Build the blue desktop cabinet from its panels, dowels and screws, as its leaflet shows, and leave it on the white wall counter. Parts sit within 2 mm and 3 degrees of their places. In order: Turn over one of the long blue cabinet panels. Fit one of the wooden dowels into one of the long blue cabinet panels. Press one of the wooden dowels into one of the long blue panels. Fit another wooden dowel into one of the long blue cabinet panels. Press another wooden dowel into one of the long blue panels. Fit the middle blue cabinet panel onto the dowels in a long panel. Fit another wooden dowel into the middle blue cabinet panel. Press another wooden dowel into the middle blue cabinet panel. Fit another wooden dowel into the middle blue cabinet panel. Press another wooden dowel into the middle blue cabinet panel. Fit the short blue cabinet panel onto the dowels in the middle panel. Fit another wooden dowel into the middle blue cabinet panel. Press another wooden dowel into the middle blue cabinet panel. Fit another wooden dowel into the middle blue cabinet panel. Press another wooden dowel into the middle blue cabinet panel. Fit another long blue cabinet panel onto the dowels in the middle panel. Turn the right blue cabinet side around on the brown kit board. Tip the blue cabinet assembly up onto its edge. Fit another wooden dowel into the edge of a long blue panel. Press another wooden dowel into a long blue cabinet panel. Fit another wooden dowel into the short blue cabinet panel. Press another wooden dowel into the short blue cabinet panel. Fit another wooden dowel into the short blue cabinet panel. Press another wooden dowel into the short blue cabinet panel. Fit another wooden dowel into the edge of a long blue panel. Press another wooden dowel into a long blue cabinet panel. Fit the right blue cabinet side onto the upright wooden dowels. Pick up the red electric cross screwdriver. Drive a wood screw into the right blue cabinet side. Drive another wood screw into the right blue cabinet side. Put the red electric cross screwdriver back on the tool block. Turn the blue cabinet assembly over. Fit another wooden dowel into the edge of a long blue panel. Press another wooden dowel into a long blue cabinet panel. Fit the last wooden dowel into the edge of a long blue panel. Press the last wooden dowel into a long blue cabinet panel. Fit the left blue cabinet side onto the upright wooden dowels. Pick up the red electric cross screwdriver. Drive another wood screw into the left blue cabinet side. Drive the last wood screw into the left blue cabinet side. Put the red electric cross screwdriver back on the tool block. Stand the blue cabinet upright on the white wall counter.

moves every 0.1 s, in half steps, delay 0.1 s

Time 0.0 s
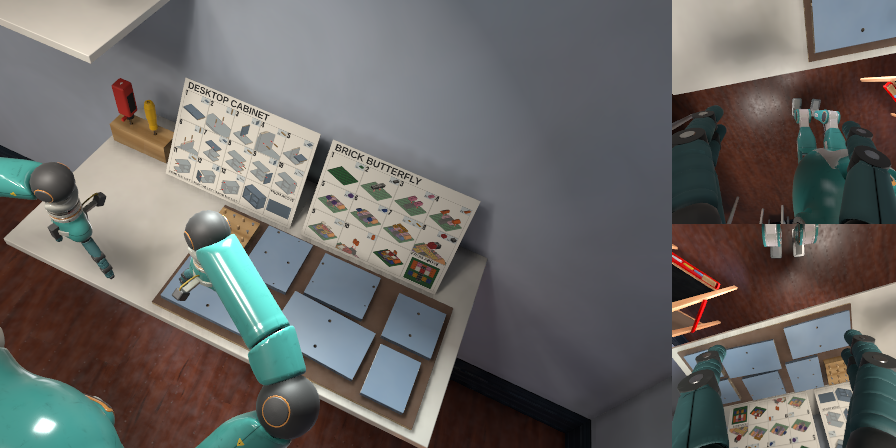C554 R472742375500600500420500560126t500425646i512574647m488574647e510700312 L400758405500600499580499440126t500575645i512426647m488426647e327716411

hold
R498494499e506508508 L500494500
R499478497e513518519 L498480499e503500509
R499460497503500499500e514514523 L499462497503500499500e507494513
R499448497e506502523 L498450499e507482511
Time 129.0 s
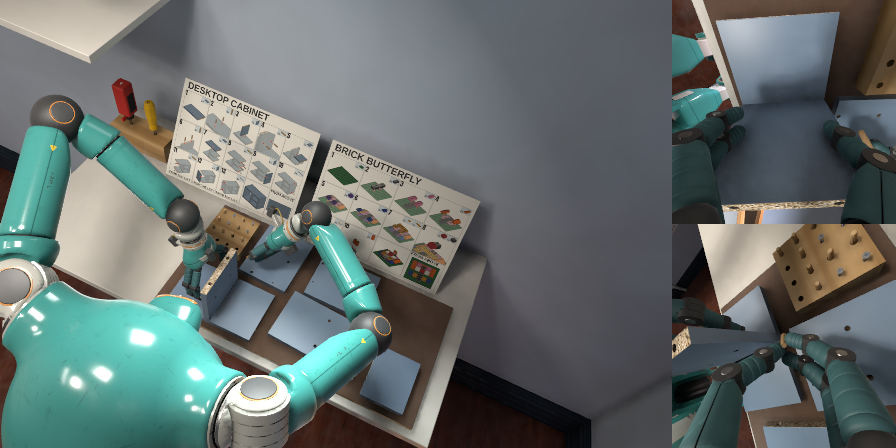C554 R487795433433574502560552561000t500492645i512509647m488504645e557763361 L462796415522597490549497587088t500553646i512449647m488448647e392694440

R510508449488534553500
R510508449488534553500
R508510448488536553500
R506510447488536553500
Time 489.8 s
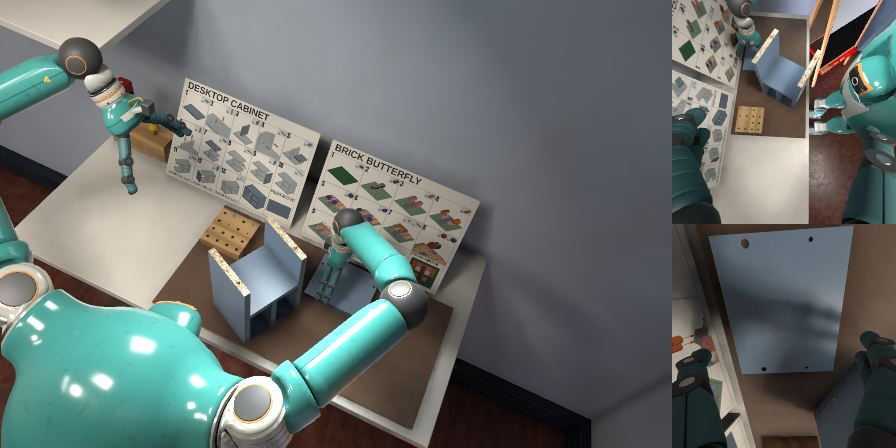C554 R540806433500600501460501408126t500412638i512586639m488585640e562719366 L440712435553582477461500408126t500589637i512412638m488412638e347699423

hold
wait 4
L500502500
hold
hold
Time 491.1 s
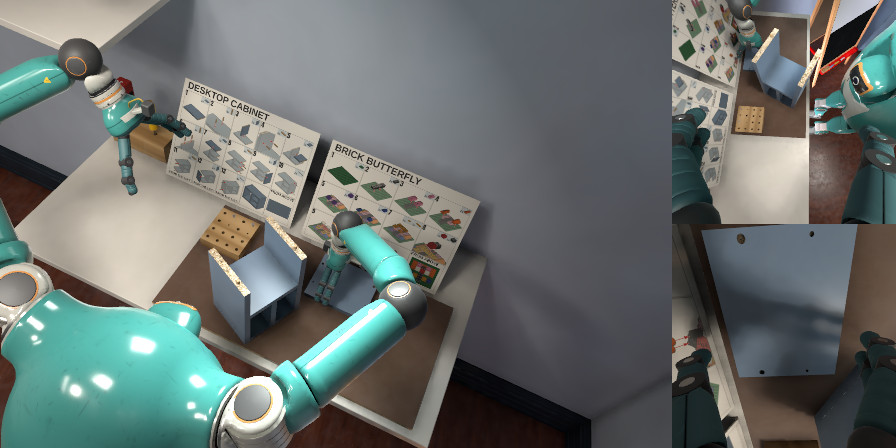C554 R540809432500600501461501408126t500412638i512586639m488585640e561720367 L440712435553582478461500408126t500589637i512412638m488412638e347699423

R500528500500500500500e492510506
R500520500
R500510500
hold
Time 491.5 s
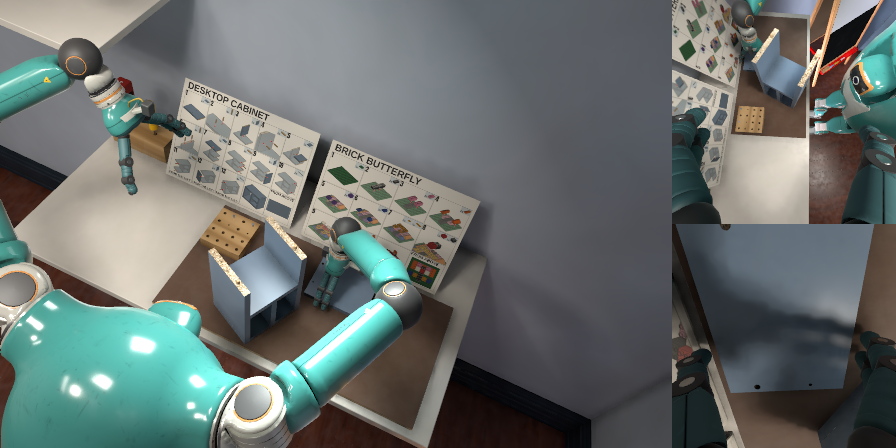C554 R540814432500600500460500408126t500412638i512586639m488585640e560723368 L440712435553582478461500408126t500589637i512412638m488412638e347698423

hold
Rt500506504i500494504m500496503
Rt500514507i500486507m500488507
Rt500514507i500486507m500488507
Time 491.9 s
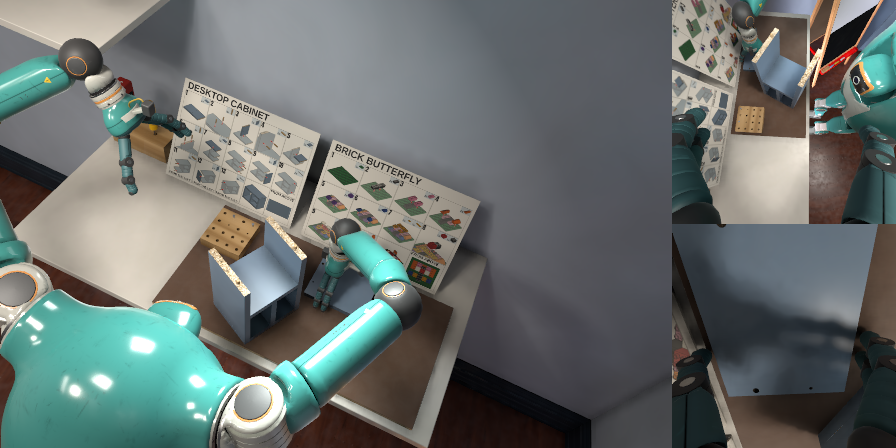C554 R540815432500600500460500408126t500414639i512585640m488585640e560723368 L440712435553582477461500408126t500589637i512412638m488412638e347698423

Rt500511504i500487504m500487504
Rt500501500i500497501m500496501
Rt500516506i500486505m500485505
Rt500533508i500475507m500475507
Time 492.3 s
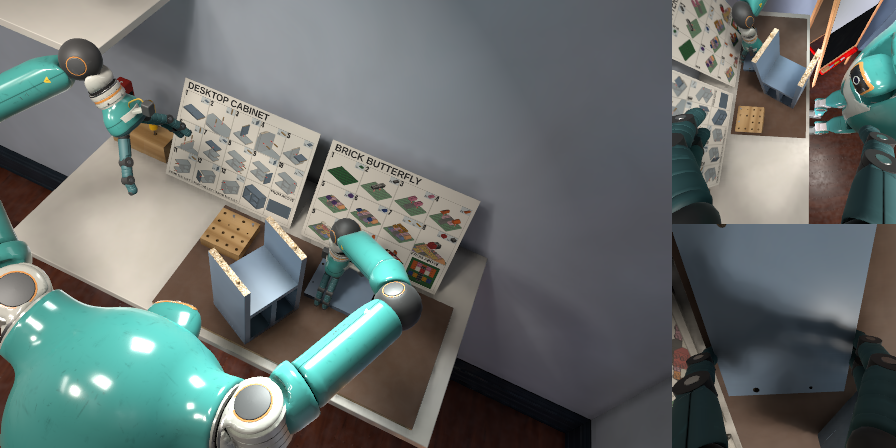C554 R540815432500600500460500408126t500421643i512576644m488577644e560723368 L440712435553582477461500408126t500589637i512412638m488412638e347698423

Rt500539508i500470508m500470508
Rt500544508i500464508m500464508
Rt500545508i500463508
Rm500463507
Ri500464507m500464507
hold
R500500500 L504500501499500497500
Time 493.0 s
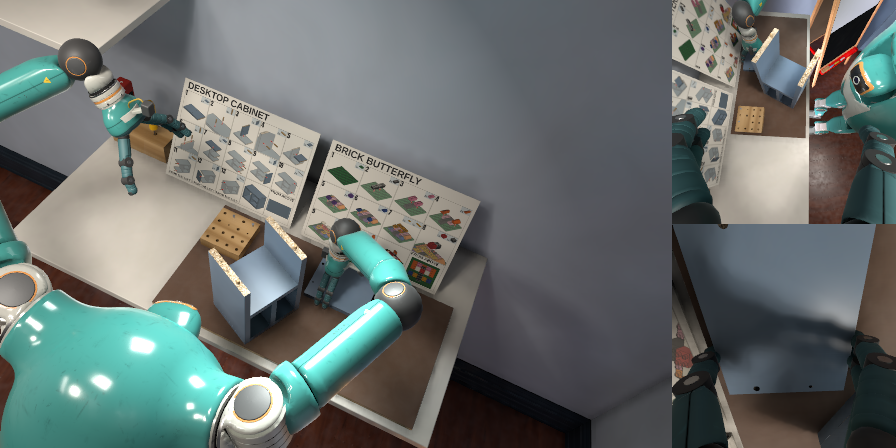C554 R540815432500600500460500408126t500422644i512575645m488575645e560723368 L440712435553582478461500408126t500589637i512412638m488412638e347698423

R500476500 L520500498492498491500
R502446501500496500500 L538500493483496482500
R506420500500476500500 L559502487473494471500
R508410496498454499500 L574502485468494463500
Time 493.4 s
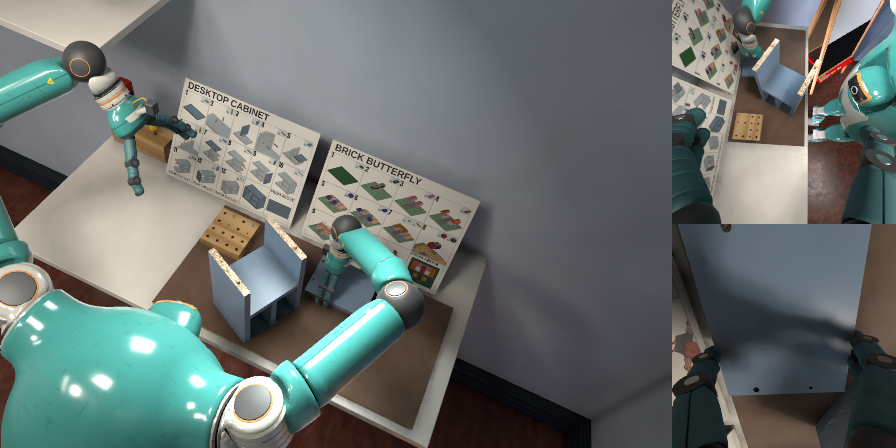C554 R540810432500600500461500408126t500422644i512575646m488575645e561720367 L444712434559576473462497407126t500589637i512412638m488412638e347700424

R510422495498442499500 L580502485465492458500
R511438497500438500500 L583504484465492458500
R512448495500434500500 L581504483464492460500e512548521
R512446495500434500500 L581504483464492460500e518552522
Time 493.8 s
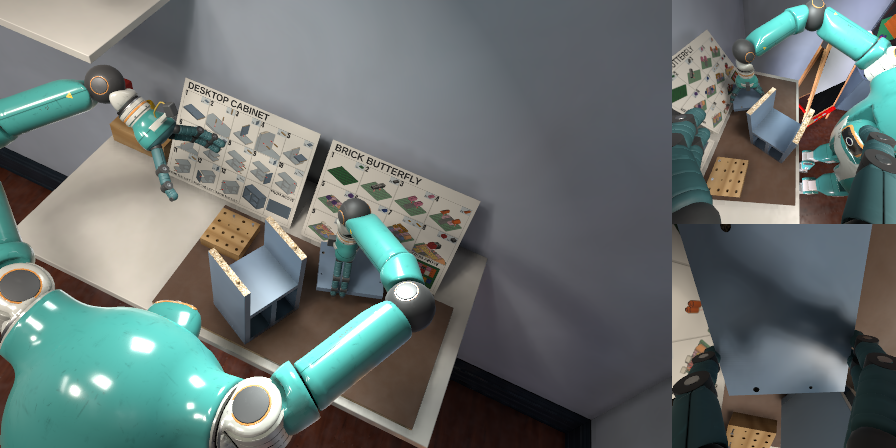C554 R542793431500600500500500400126t500422644i512575646m488575645e563713363 L462712430579548461465483408126t500589637i512412638m488412638e349709428

R510448495498434499500 L574504485466492462500
R509450499498434499500 L565502487471492466500
R504456499500434500500 L551502491477494472500
R503460499500434500500 L538502493483496480500
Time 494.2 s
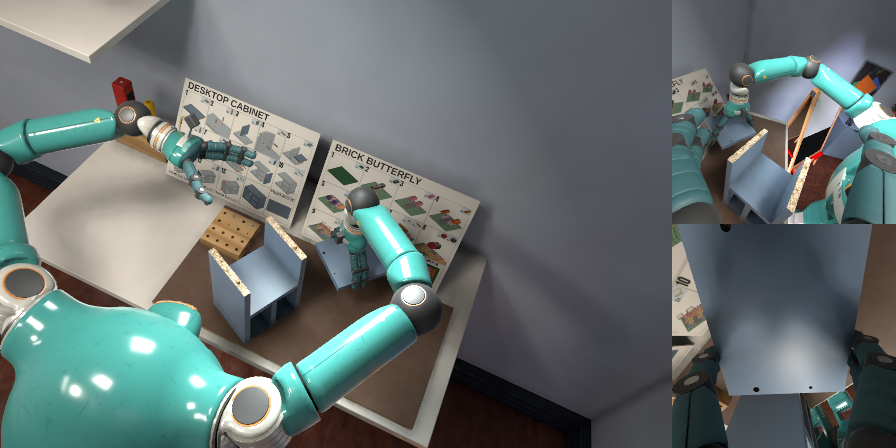C554 R544782430500600500549500413126t500422644i512575646m488575645e565709360 L478712427590514458464470412126t500589637i512412638m488412638e354721433

R500460500500434500500e497482497 L523500494489496488500
R500460500500434500500 L514502496494498492500
R500458500501434498500
R500462500500436500500 L502502501498500499500
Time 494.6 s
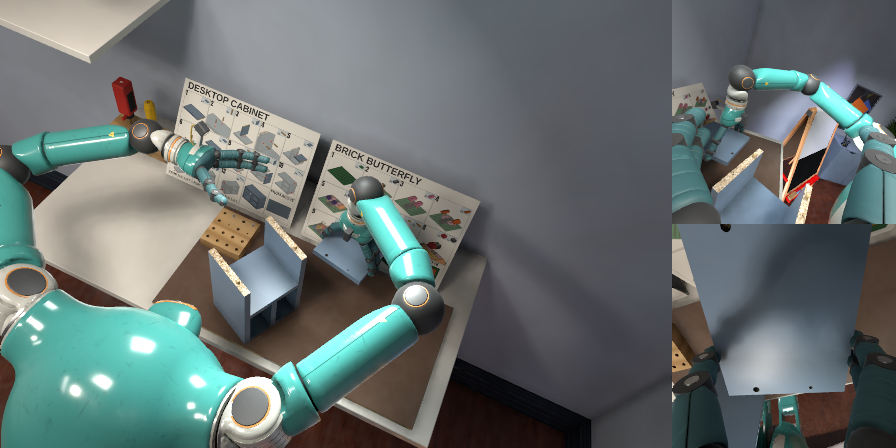C554 R544772430499600500588500452126t500422644i512575646m488575645e564705359 L484712425592500460462466414126t500589637i512412638m488412638e359730435

R499460502500436500500
R498458499502434501500
R490454493507436504500
R481448481515442513500
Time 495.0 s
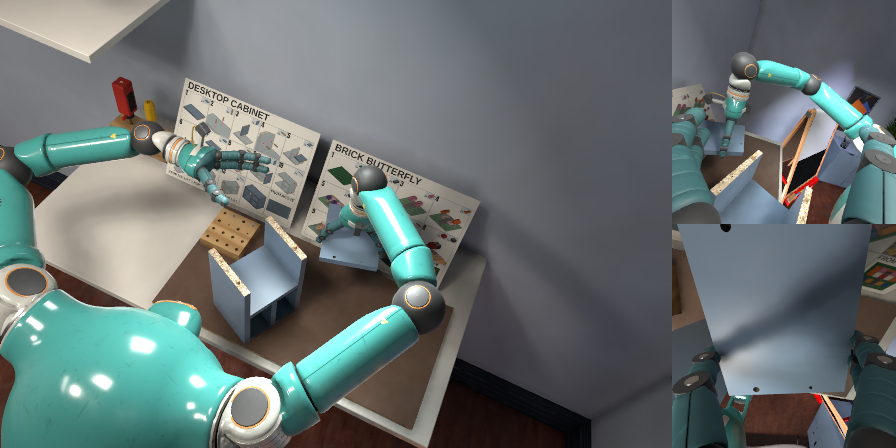C554 R544765430499600500600501493126t500422644i512575646m488575645e564704358 L484712426592500460462466414126t500589637i512412638m488412638e359729435

R466442467528458525500
R453438454536472538500
R443438453540478546500e541500393
R438442462543480549500
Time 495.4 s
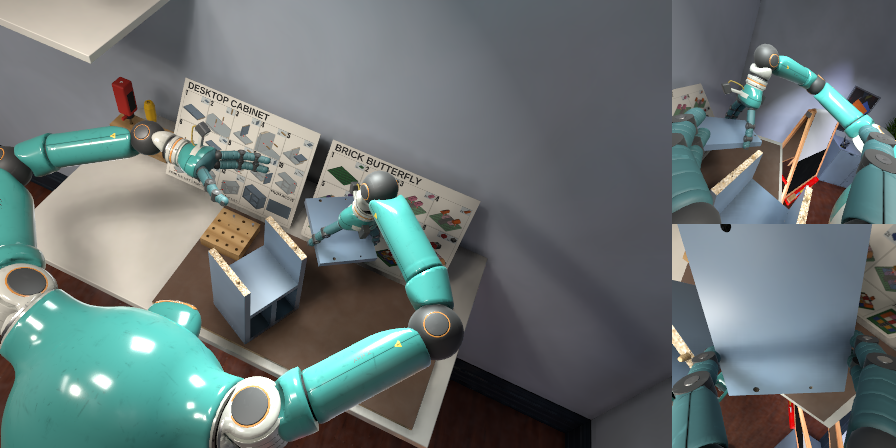C554 R537753424480597516595515528126t500422644i512575646m488575645e572703344 L484712426592500460462466414126t500589637i512412638m488412638e359729435

R434448477543482549500
R430454489541482550500
R428456495541480550500
R430456497541480550500
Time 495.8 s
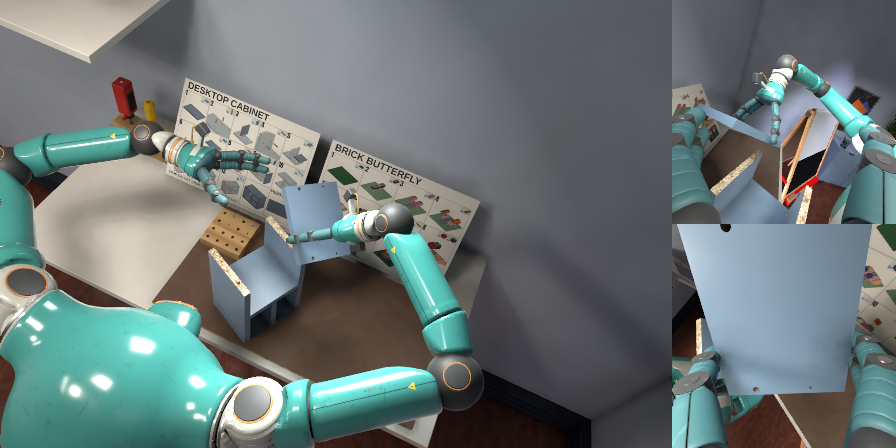C554 R522741419445574538580534550126t500422644i512575646m488575645e577706326 L484712426592500460462466414126t500589637i512412638m488412638e359729435

R429458499541482550500
R429460499541482548500
R434462498538484545500e508562509
R441466501534486540500i500466507m500466507e504568520
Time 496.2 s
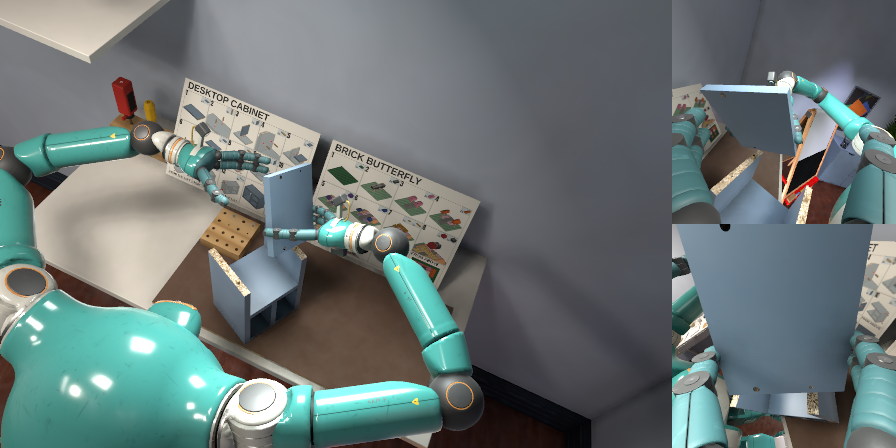C554 R504729418416531545554540574126t500422644i512575646m488575645e580719323 L484712426592500460462466414126t500589637i512412638m488412638e359729435

R454474500528488532500e501566523
R466480500520492523500
R479488500512494514500
R488492498508496509500
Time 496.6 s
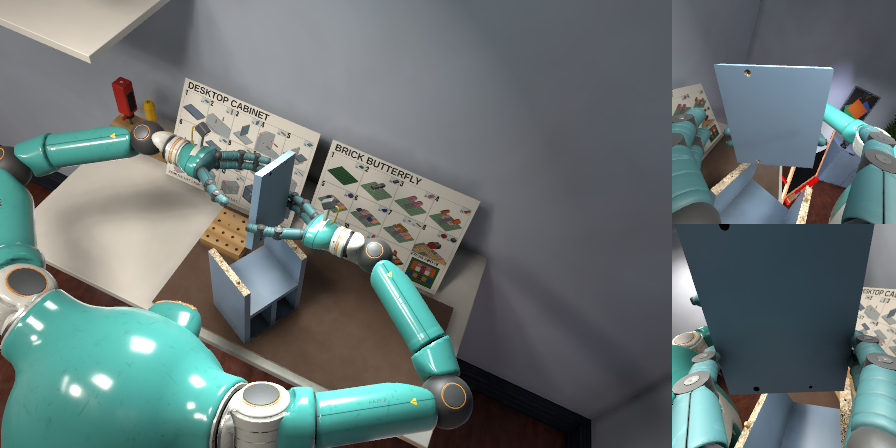C554 R495724418409506542541536584126t500422644i512575645m488575645e580729326 L484712426592500460462466414126t500589637i512412638m488412638e359729435

R494496500505498506500
hold
hold
hold
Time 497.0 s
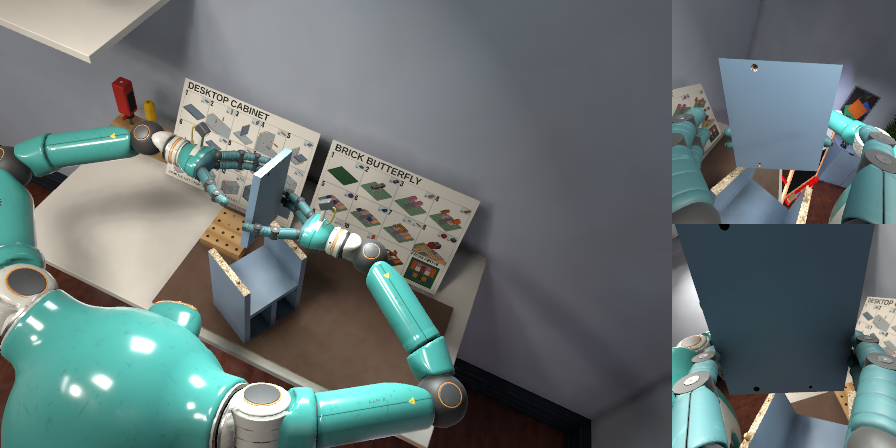C554 R493723418408500540538534586126t500422644i512575645m488575645e580733328 L484712426592500460462466414126t500589637i512412638m488412638e359729435

L509502499
L520504496499500497500
L531504495499502496500
L538506493
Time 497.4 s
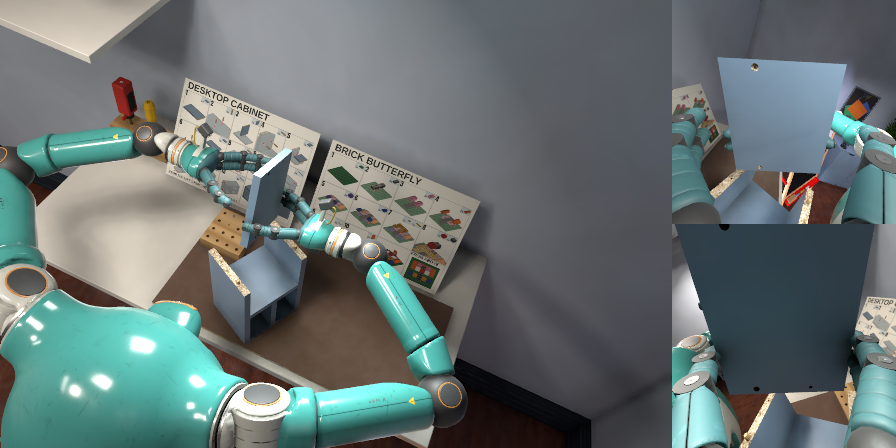C554 R493723418408500540538534586126t500422644i512575645m488575645e580733328 L486712425592499460462466414126t500589637i512412638m488412638e361730436

L534504492
L526502491498500499500t500494504i500502502m500503502
L517498493t500486508i500510507m500511507
L510500495t500487508i500510507m500511507
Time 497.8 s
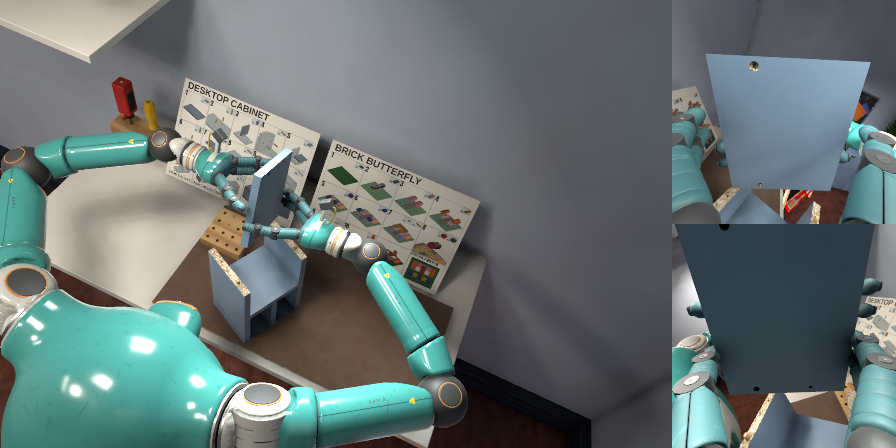C554 R493723418408500540538534586126t500422644i512575645m488575645e580733328 L493713424591498459461466415126t500588637i512413638m488413638e367732438

L505500497t500489505i500512507m500510507
Lt500504498i500512504m500510504
Lt500502499i500501500m500500499
Lt500485505i500509503m500510503
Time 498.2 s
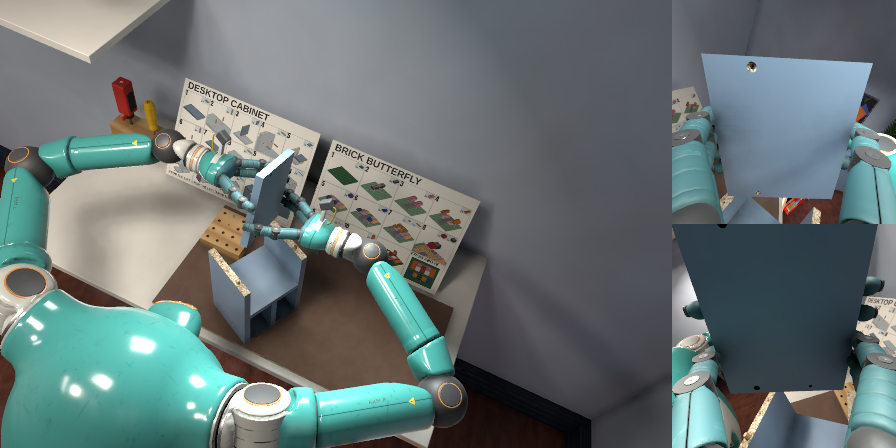C554 R494723418408500540538534586126t500422644i512575645m488575645e580733328 L495713423591498459461466415126t500580643i512423645m488422645e368732439

Lt500465510i500518506m500519506
Lt500454508i500530507m500531507
R498500499t500535508i500475507m500474507 Li500532507m500532507
Rt500511504i500492503m500492503 Lt500452507i500538508m500538508
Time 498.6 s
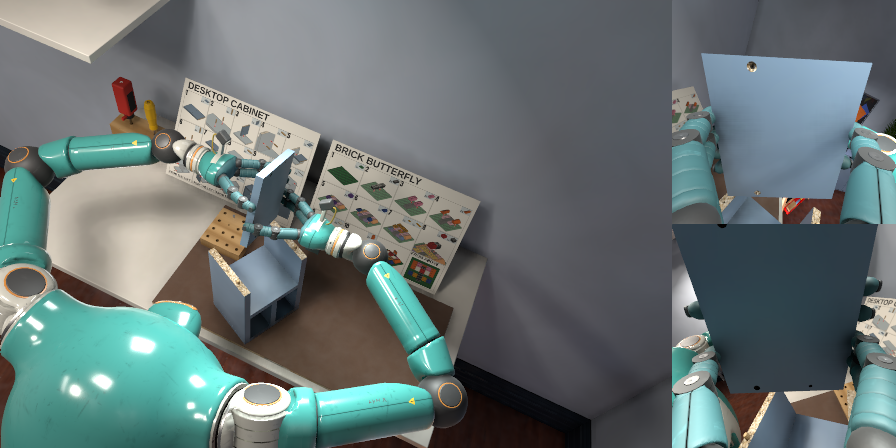C554 R494723418408500540538534586126t500422644i512575645m488575645e580733328 L495713423591498459460466415126t500576644i512424645m488424645e368732439

Rt500499500i500501500m500501500
Rt500498499i500501500m500501500
Rt500497498i500502499m500502499
Rt500497498i500503499m500503499
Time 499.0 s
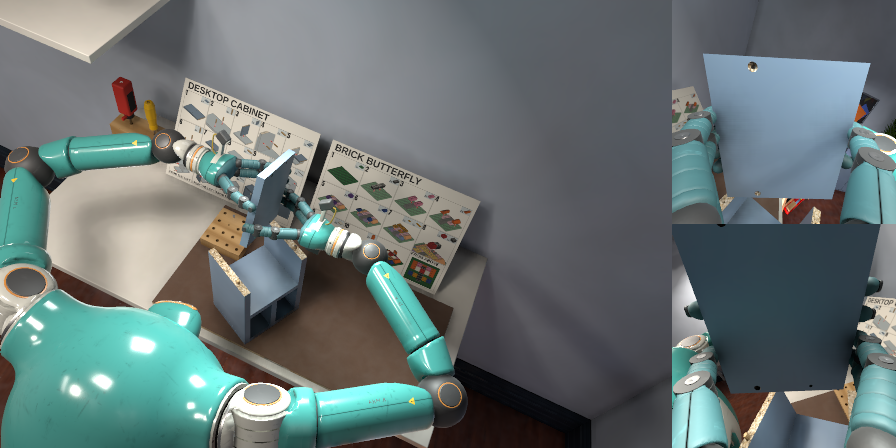C554 R493723418408500540537534586126t500420643i512578644m488578644e580733328 L495713423591498459461466415126t500577644i512425645m488425645e368732439

Rt500490493i500510493m500510493
Rt500493495i500510493m500510493
Rt500496497i500506495m500506495
Ri500501499m500501499
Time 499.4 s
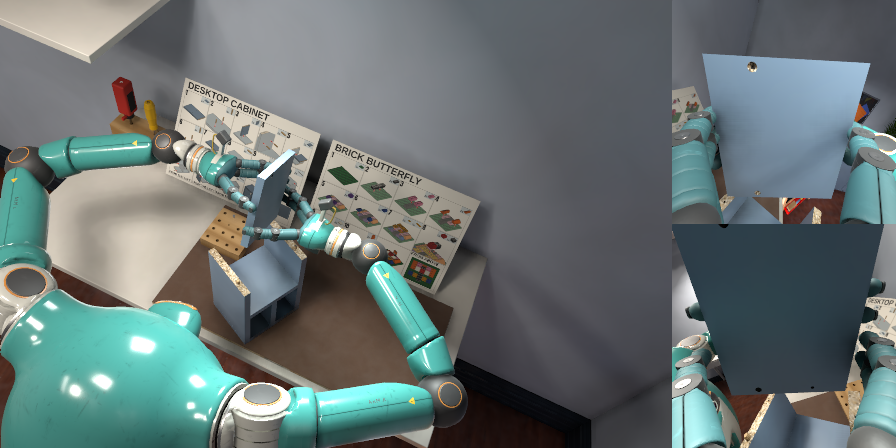C554 R493723418408500540537534586126t500412638i512587639m488587639e580733328 L495713423591498459461466415126t500577644i512424645m488424645e368732439

hold
hold
R505500497t500501501i500499501m500499501
R522500490
R539500483
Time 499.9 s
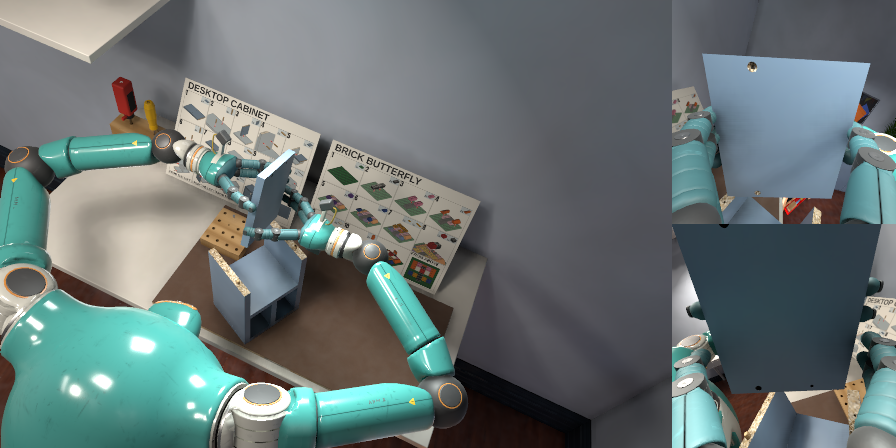C554 R494723418408500540537534586126t500412638i512587639m488587639e580733327 L495713423591498459461466415126t500577644i512424645m488424645e368732439

R529500486
R510500495
hold
hold
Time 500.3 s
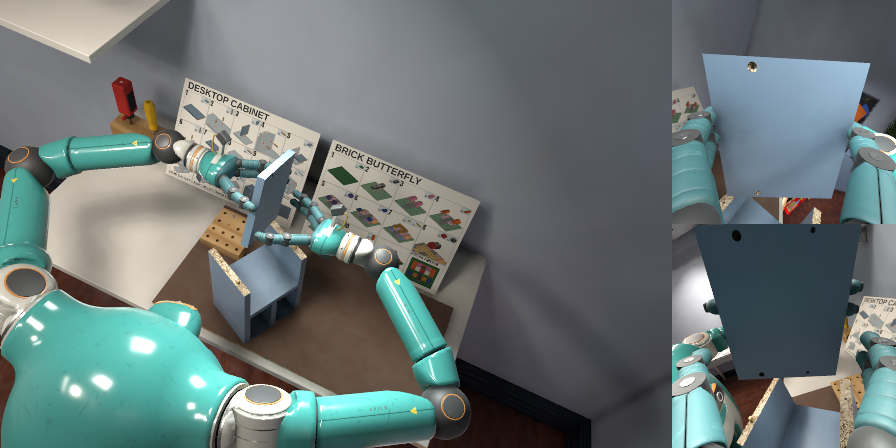C554 R499723415408500540538534586126t500413638i512586639m488586639e580732323 L495713423591498459461466415126t500577644i512424645m488424645e369732439

hold
hold
R524500489t500509506i500491506m500491506 L502506494502496513500
R551500476498500499500t500513507i500488507m500488507 L500512492502490528500e483410493
R578506464491500503500t500513506i500487506m500487506e504476440 L500516487502484542500e484372485
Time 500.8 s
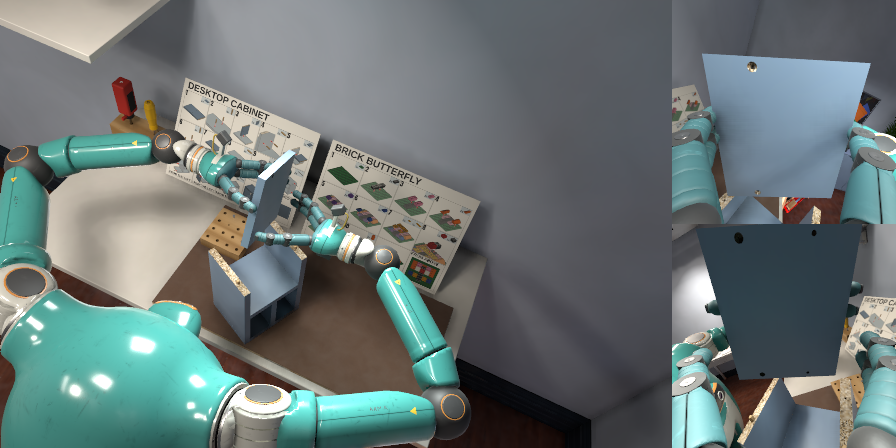C554 R501723415408500540537534586126t500415640i512585640m488585640e580732321 L495714423592501460463465414126t500577644i512424645m488424645e368729439

R589516456481500509500t500511502i500487503m500487503e501472435 L500524485502480553500e495362475
R569532459466500517500t500506501i500490502m500490502 L502528488501478557500e511370472
R544542467451500523500 L502524488501476557500e525378468
R529552475442498524500t500501500i500497500m500497500 L501528490501476557500
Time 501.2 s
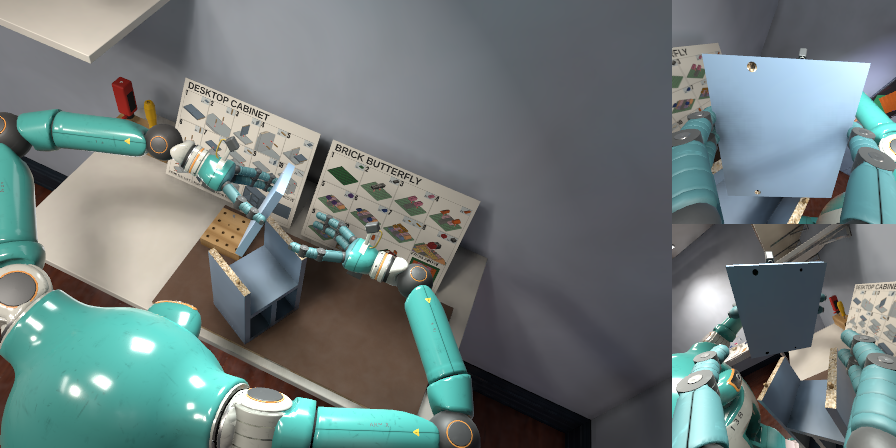C554 R517726406408500540535549580122t500430645i512568647m488568647e581727308 L495720420590535472489457410126t500577644i512424645m488424645e367701434

R524548476442498524500t500502500 L502522488503478558500
R524548476442500524500t500502500i500501500m500501500 L502522486503478558500
R525548474442500526500t500505502i500495501m500495501 L503524484503478558500
R525548474442500524500t500501500i500500499m500500499 L505524485501478557500
